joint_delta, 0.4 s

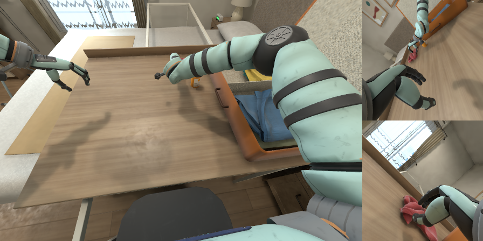R joints 111 31 -114 76 49 -68 134, 731 -70 68, 54 -8 -84, 83 -12 54, 24, tips 13 22 104, 18 57 105, 4 60 105. L joints 58 67 -19 90 129 -100 -1, 554 290 133, 2 -3 -100, -47 88 -4, 44, tips 12 -11 105, 18 -67 106, 4 -68 105. Torso joints 191. Base. Head -9 46. Camera 171 -10 429, 54 -11 -84, -15 -99 3

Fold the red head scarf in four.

R463470494430447536503502t500498500i500502500m500499500 L500500500501500500500500t500500500i500500500m500500500 B500500500
